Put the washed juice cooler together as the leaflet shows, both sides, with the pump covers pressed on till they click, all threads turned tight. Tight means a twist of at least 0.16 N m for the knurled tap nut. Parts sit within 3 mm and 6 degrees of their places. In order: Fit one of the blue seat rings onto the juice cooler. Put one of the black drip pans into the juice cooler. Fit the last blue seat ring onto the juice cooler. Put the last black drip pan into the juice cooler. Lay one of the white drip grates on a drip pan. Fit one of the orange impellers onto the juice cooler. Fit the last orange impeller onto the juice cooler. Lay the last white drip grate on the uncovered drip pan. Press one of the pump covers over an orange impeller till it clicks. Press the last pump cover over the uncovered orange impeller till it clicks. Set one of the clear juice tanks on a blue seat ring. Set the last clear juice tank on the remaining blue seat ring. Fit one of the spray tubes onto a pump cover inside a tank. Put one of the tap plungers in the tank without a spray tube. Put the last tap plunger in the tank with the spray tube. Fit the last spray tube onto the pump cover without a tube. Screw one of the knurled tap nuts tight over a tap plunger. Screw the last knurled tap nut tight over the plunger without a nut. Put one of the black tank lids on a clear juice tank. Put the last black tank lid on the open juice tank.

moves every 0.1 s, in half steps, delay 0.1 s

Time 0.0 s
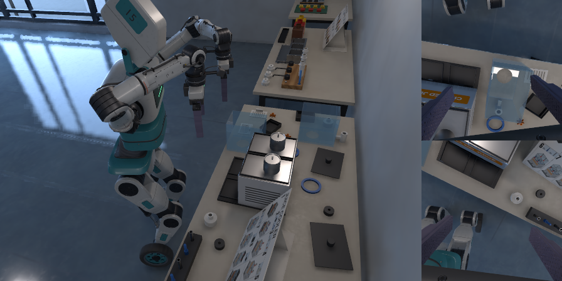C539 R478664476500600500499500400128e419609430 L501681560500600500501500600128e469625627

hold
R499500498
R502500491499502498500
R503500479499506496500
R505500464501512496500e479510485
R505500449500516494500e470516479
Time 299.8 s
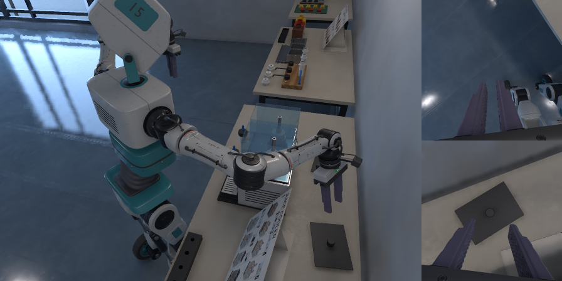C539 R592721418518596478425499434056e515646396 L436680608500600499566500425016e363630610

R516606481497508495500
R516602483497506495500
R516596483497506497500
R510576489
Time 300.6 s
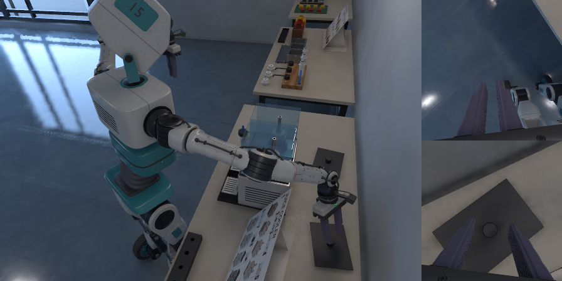C539 R598756412520594473420500440056e524654409 L436680608500600499566500425016e363630611

R500500500
R500502500
R500512500e505498509
R500524500
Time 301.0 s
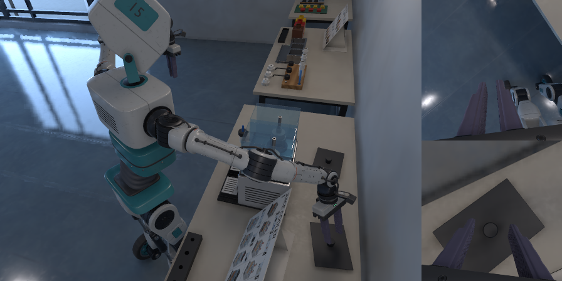C539 R598757412520594473420500440056e524654409 L436680608500600499566500425016e363630611

R502536499
R499544498
R500538500
R501528502
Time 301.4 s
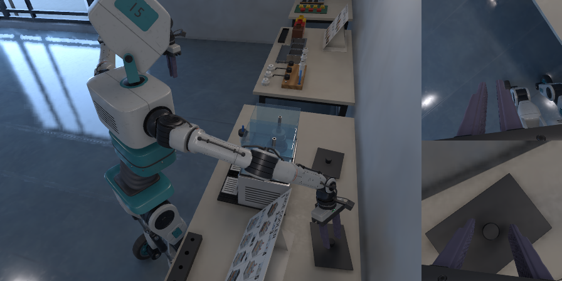C539 R598765412520594473420500440056e525657413 L436680608500600499566500425016e363630610

R500514500
hold
hold
R500500500500500500460
R500500500500500500460
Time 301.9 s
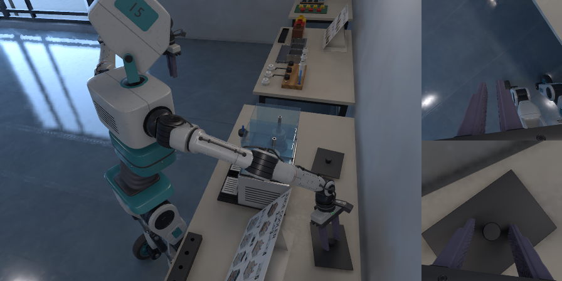C539 R598768412520594473420500440056e526659415 L436680608500600499566500425016e363630610

R500500500500500500460
R500500500500500500460
R500500500500500500469
hold
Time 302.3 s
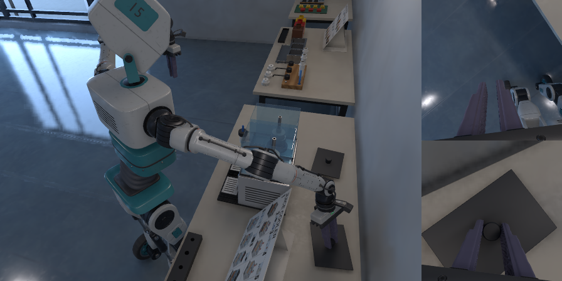C539 R598768412520594473420500440028e526659415 L436680608500600499566500425016e363630610

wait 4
R500480500 L500486500
R500458500500498500500 L500468500
R499432502500492500500 L500446500
R497412505500488500500 L500430500
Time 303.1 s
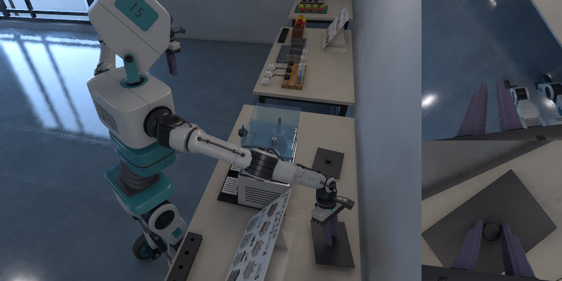C539 R598762412521594473421500439028e525657412 L436676608500600499566499425016e364629610

R496400507500486500500 L499422498e516462492
R496398507500486500500 L500424500e510450485
R496396507501486502500 L498442501e504454484
R496396507499486502500 L500462500e503466487
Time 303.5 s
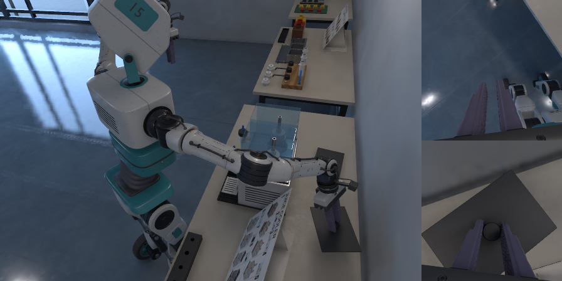C539 R597739414524594476428500430028e519649400 L436659608500600499566499425016e366621608

R496396507498484501500 L500482500e502482493
R498396507500484500500 Le499494498
R498396507500486500500 L498500501
R496398507498486501500
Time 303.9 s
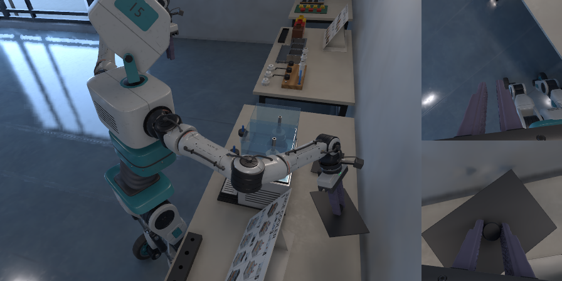C539 R596716415527594479437500422028e513646393 L436655607500600499566500425016e367616607

R496398507498486501500
R496396507500486500500
R496396509501484502500
R493398512500484500500
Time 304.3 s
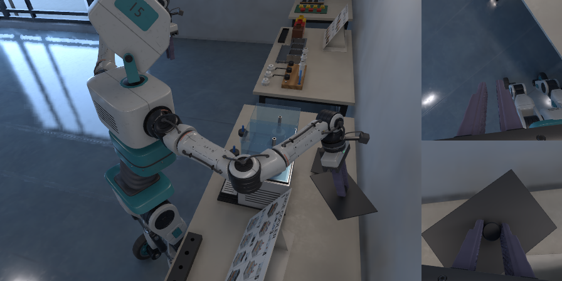C539 R595693417529594482446500416028e512645392 L436655608500600499566500425016e366616607

R483402523500486500500
R472408534498486501500
R460426552498486501500
R447446566500486500500
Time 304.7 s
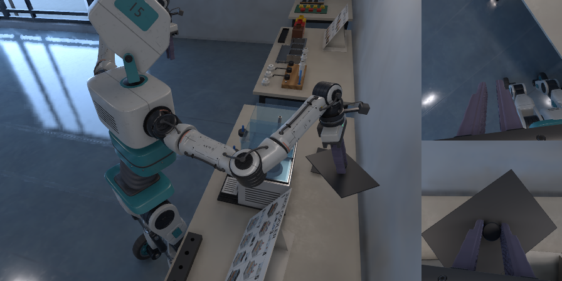C539 R590672423531594485457500410028e514642394 L436655608500600499566500425016e366616607

R439468574500484500500
R434484580501484502500e501488504
R433496582501486502500e504488507
R433502582501486502500e507490511
